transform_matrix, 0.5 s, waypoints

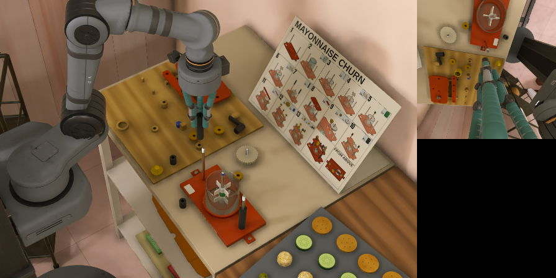R 460 -87 1059, 0 1 -100, -59 -81 -1, 17. Base. Camera -110 -977 2265, 35 53 -77, 83 -55 0
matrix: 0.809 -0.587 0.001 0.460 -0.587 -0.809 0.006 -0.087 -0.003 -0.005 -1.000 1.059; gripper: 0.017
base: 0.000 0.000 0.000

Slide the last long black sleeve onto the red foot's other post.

matrix: 0.809 -0.588 -0.002 0.455 -0.588 -0.809 0.000 -0.109 -0.002 0.001 -1.000 1.052; gripper: 0.013
